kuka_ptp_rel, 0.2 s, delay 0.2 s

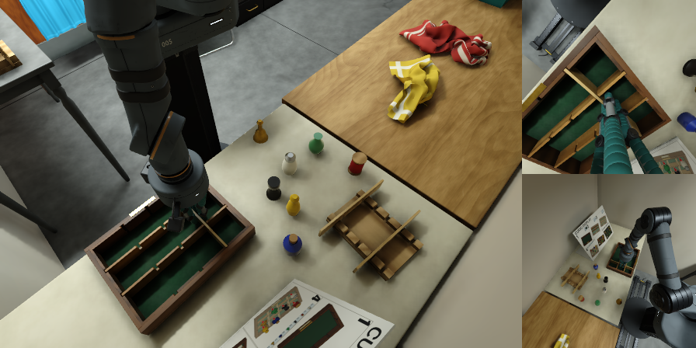R joints -27 70 55 112 -5 14 125, 444 -165 31, 0 0 -100, -15 99 0, 10. Torso joints 814. Base. Camera 780 -206 672, -45 30 -84, 59 80 -3

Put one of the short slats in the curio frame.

PTP_REL {A1 -0.02, A2 -0.01, A3 0.00, A4 -0.02, A5 -0.13, A6 0.04, A7 0.14}
GRIP(29.3)
